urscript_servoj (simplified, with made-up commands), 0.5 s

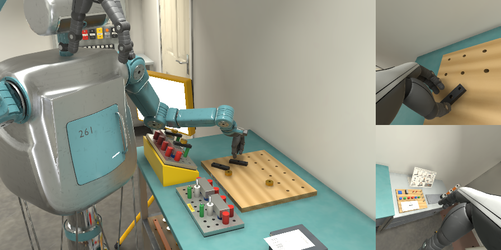R joints 126 40 -61 77 81 -115 34, 453 -280 661, 0 0 -100, 100 0 0, 96, tips 15 -12 123, 21 106 124, 4 106 125. L joints -11 35 23 102 2 -94 80, 280 600 72, 0 0 -100, 10 -100 0, 31, tips 16 -24 124, 24 -69 125, 6 -70 125. Torso joints 442. Base. Camera 896 -704 767, -51 78 -37, 84 54 -2
right: servoj([2.1949, 0.6981, -1.0663, 1.3426, 1.4064, -2.0057, 0.5962])
right: rq_move(0)
right: set_thumb([0.015, -0.012, 0.123])
right: set_index([0.021, 0.106, 0.124])
right: set_middle([0.004, 0.106, 0.125])
left: servoj([-0.1961, 0.6188, 0.3995, 1.7829, 0.0280, -1.6457, 1.3998])
left: rq_move(174)
left: set_thumb([0.016, -0.024, 0.124])
left: set_index([0.024, -0.069, 0.125])
left: set_middle([0.006, -0.070, 0.125])
set_torso([0.442])
set_base([0.000, 0.000, 0.0000])

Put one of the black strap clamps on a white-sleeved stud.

left: servoj([-0.1448, 0.5982, 0.3750, 1.6939, -0.0147, -1.6381, 1.4492])
left: rq_move(173)
set_base([0.000, 0.000, 0.0001])
